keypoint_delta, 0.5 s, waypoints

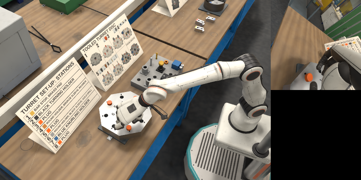R -44 1126 673, -11 97 21, -89 0 -45, 25, tips 23 34 156, 23 100 159, 9 62 106, -14 57 94, -30 56 85. Base. Camera 1223, 0 78 62, 100 1 0

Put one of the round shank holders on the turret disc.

R500500500562500531439500469t499452519i499547518m500500500r500500500l500500499 B500500500
